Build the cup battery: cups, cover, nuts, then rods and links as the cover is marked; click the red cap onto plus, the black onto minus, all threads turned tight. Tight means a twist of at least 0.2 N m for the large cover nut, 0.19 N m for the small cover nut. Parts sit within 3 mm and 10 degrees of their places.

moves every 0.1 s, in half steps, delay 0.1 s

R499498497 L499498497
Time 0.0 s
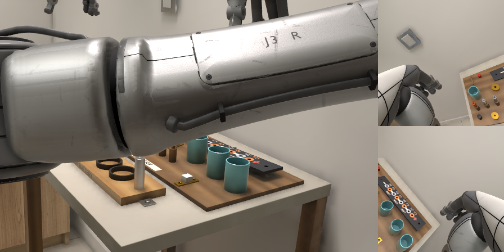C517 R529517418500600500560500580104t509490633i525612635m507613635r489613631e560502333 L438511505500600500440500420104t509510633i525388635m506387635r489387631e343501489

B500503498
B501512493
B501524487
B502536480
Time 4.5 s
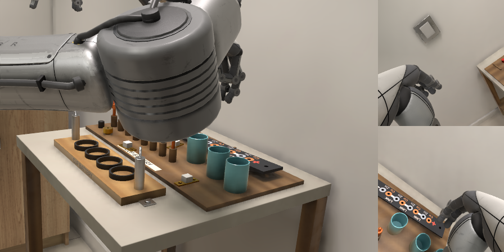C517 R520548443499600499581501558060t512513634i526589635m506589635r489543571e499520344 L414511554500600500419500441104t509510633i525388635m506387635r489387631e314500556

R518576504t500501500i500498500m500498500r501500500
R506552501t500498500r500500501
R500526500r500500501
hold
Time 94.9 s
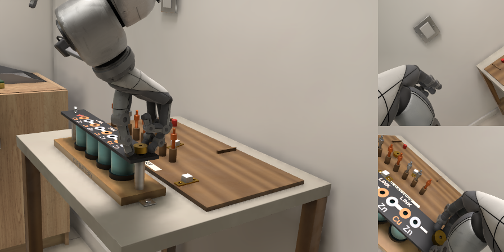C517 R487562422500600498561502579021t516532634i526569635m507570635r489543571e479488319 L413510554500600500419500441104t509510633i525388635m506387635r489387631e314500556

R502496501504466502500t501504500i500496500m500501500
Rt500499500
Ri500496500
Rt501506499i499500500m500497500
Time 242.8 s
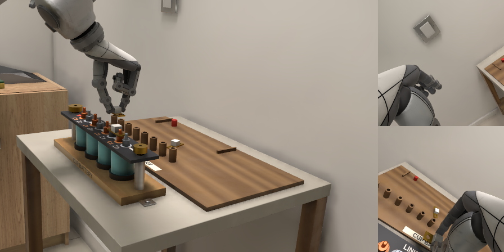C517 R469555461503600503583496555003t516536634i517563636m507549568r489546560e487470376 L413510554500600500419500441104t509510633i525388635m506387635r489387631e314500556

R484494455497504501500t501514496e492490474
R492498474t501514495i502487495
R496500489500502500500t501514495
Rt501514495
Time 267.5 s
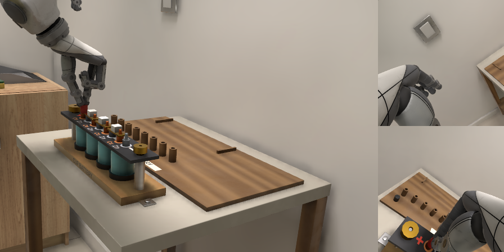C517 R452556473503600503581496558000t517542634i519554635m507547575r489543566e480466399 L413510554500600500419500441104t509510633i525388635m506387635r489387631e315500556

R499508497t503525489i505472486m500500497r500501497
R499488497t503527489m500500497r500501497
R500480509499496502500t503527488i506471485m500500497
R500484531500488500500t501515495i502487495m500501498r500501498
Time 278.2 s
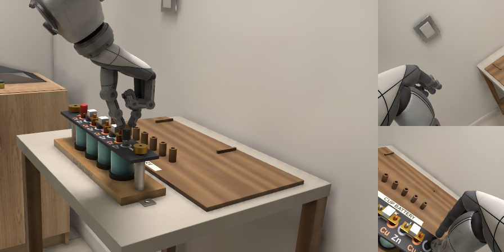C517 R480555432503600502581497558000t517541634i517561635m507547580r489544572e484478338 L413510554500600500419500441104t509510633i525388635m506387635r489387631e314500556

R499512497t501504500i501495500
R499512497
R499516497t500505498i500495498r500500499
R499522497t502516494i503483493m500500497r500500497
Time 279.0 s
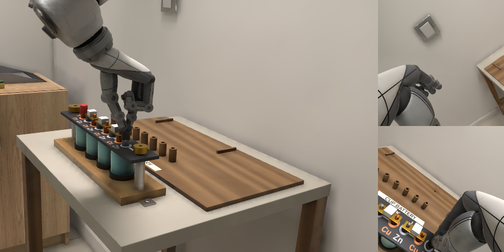C517 R480556433503600503581496558000t518545634i518556636m507547576r489544568e485478338 L413510554500600500419500441104t509510633i525388635m506387635r489387631e315500556

Rt503526488m500500497r500500497
Rt503526488m500500497r500501497
Rt503526488m500500497r500501497
Rt503526488m500500497r500501497
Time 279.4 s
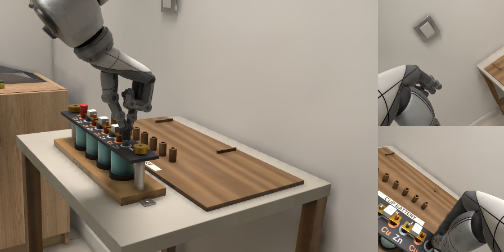C517 R480556433503600502581496558000t518546634i518556636m507547572r489545564e484478338 L413510554500600500419500441104t509510633i525388635m506387635r489387631e315501556

R500516496t503526488m500500497r500501497
R500498496t503526488m500501498
R501472494t503526488m500501498r500501499
R502440492499500502500t503526488
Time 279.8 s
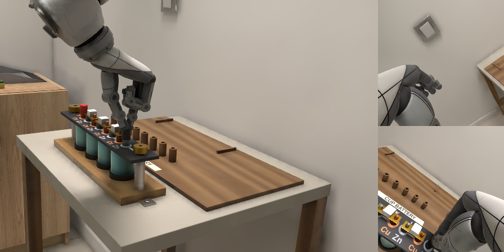C517 R480555433503600502581497558000t518546634i518556635m507548569r489546561e484478337 L413511554500600500419500441104t509510633i525388635m506387635r489387631e315501556

R504416482t502523489i504475487
R511406468499500502500t500508495i502490494m500499503r500499503e465494443
R520410454498500504500t497485500i499514500m500498508r500497507e462502435
R528420447t495473501i497527500m500499507r500498507
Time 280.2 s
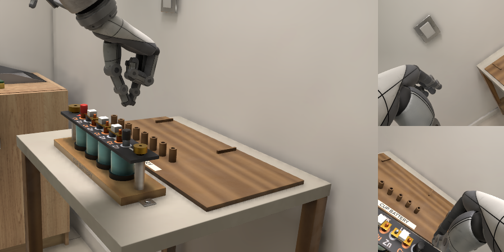C517 R482539428502600501581498558000t518545633i519557635m507547570r489545562e477477326 L413510554500600500419500441104t509510633i525388635m506387635r489387631e314500556

R530436443t495474501m500500505r500499506
R523456451499500502500r500500505
R516472463t499495500m500500505
R507486481
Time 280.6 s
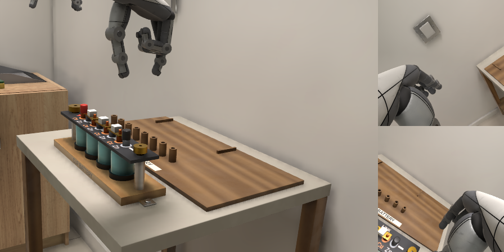C517 R488527418500600501581500558030t513519634i516583635m507547577r489543571e472482315 L413510554500600500419500441104t509510633i525388635m506387635r489387631e314500556

hold
hold
hold
R498500499
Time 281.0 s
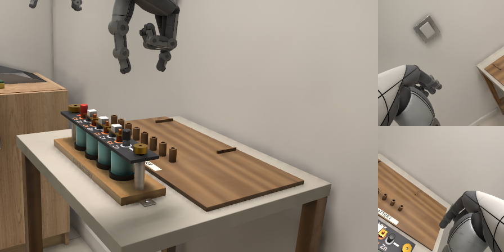C517 R488526417500600500581500558031t513518634i516583635m507547580r489544572e471482314 L413510554500600500419500441104t509510633i525388635m506387635r489387631e315500556

hold
hold
hold
hold
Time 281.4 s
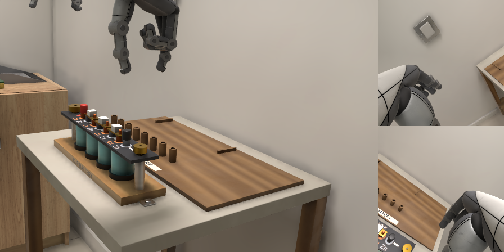C517 R488526417500600500581500558031t513518634i516583635m507547581r489544572e471482314 L413510554500600500419500441104t509510633i525388635m506387635r489387631e315500556

hold
hold
hold
hold
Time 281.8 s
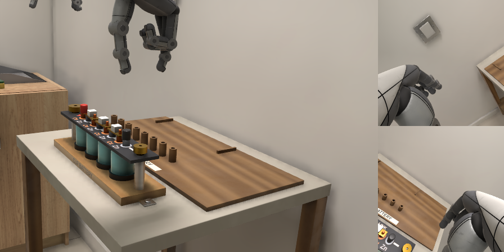C517 R488526417500600500581500558031t513518634i516583635m507547581r489544572e471482314 L413510554500600500419500441104t509510633i525388635m506387635r489387631e314500556

done
